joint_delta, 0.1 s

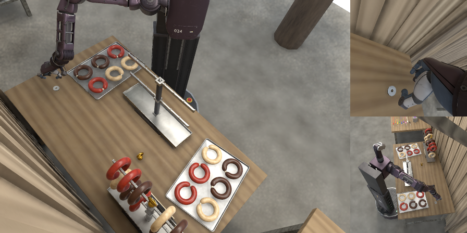R joints 51 99 -105 90 37 -44 120, 209 -646 103, -5 -5 -100, 8 -100 5, 28, tips 13 11 90, 13 67 92, 5 37 62, -8 34 55, -18 33 50. Torso joints 707. Base. Camera 1025 -191 1158, -49 13 -86, 5 99 12

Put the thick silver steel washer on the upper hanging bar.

R471439448412522571594500t500500500i500500500m500500500l500500500 B500500500
